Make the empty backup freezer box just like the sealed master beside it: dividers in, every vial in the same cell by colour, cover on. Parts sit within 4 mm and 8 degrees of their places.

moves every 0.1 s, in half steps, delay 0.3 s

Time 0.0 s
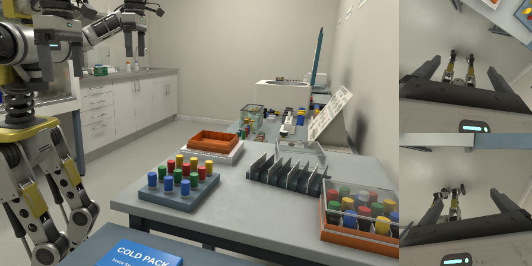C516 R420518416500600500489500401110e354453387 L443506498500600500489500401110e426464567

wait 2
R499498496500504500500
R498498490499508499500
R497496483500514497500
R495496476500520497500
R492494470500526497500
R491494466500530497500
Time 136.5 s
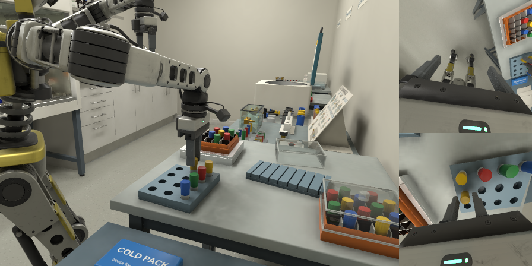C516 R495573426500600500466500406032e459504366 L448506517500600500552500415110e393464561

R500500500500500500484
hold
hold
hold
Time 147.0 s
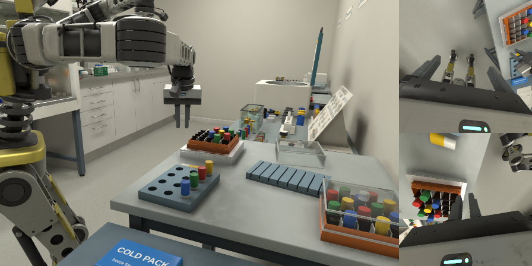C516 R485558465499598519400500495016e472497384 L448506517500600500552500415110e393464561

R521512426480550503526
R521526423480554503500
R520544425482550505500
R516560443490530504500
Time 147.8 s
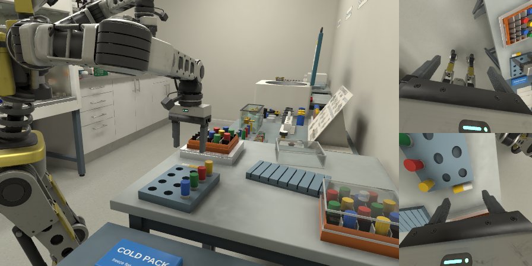C516 R492572440500600500411500546075e466501374 L448506517500600500552500415110e393464561

hold
R499500501
hold
hold
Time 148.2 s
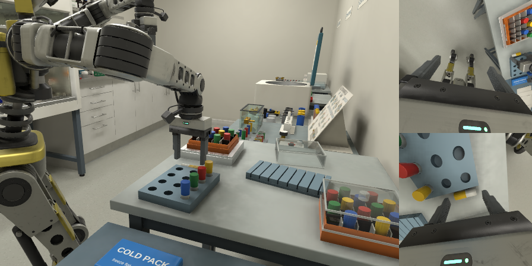C516 R492576439500600500411500546075e466502375 L448506517500600500552500415110e393464561

R500500500
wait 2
R503516500500496500500
R503532500
R501534501500498500500e506502508
R500528500
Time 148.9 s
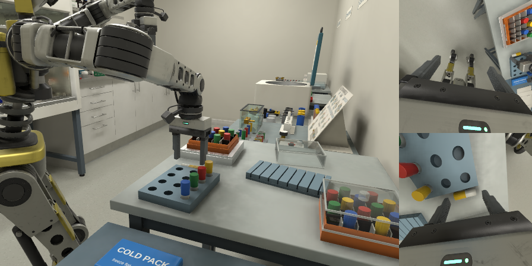C516 R492577439500600500411500546075e466502375 L448506517500600500552500415110e393464561

R500516500
R500508500
hold
hold
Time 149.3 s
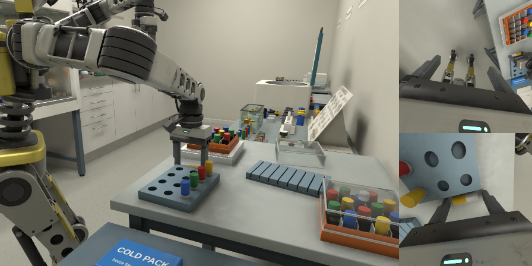C516 R493584439500600500410500544075e467503377 L448506517500600500552500415110e393464561

R500500500500500500477
hold
hold
hold
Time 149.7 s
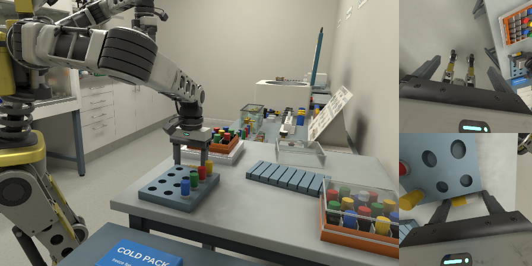C516 R493584439500600500410500544073e467503377 L448506517500600500552500415110e393464561

hold
R500500500500500500496
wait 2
R503492503
R507484507
R519484515501498501500
R527490524
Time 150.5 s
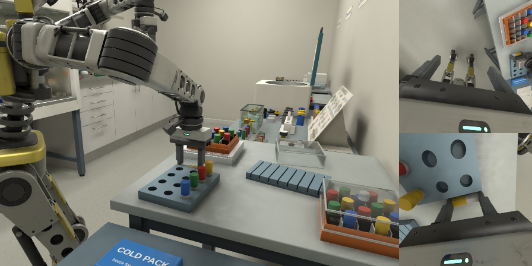C516 R493583439500600500410500544056e467503377 L448506517500600500552500415110e393464561

R532500528500498500500
R530508526
R519512515
R507514504
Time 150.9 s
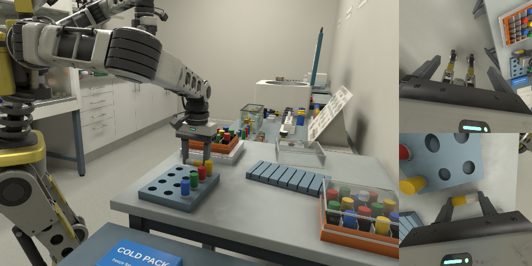C516 R499582445500600500410500543056e470503382 L448506517500600500552500415110e393464561

hold
R500504500500500500513
hold
hold
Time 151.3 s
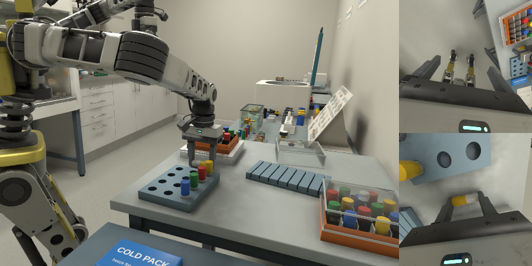C516 R501584446500600500410500543056e472504385 L448506517500600500552500415110e393464561

hold
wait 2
R500472500
R500448500501496499500
R506452500508482497500
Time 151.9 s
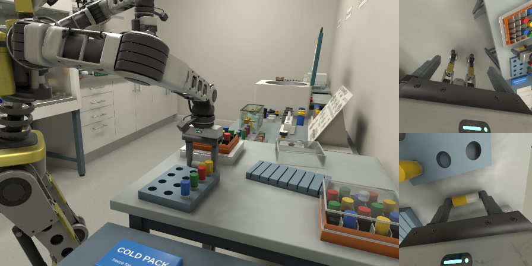C516 R501584446500600500410500543069e472504385 L448506517500600500552500415110e393464561

R513470498517466494466
R511484500523454494500
R507494501524448495500
R506498503524446498500
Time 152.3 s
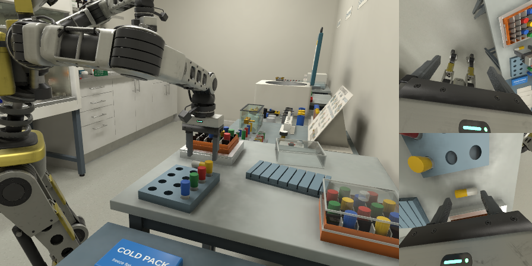C516 R502575446502600507405500530048e469502380 L448506517500600500552500415110e393464561

R506498503527446501500
R504500501527446504500
R501500501526446505500
R499500501524446507500
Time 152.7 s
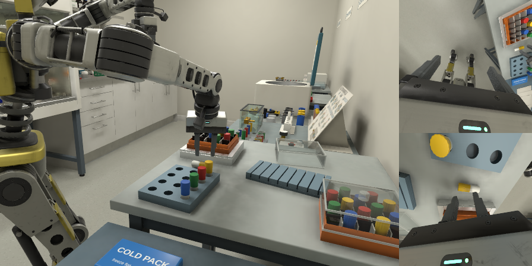C516 R504574446495596528401500485035e466503374 L448506517500600500552500415110e393464561

R499498501523446511500e515508522
R499498499523446514500
R499498499521446515500
R497500494519446518500
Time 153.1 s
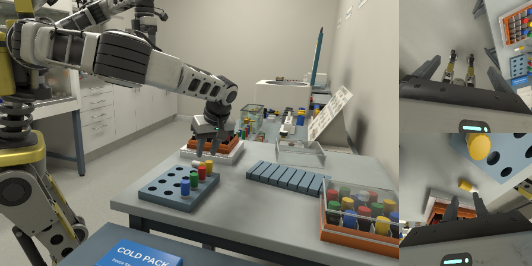C516 R504574446478589539413499451035e467505376 L448506517500600500552500415110e393464561

R497498494516446518500
R500500494514452517500
R500504494510462515500
R500510494504476510500
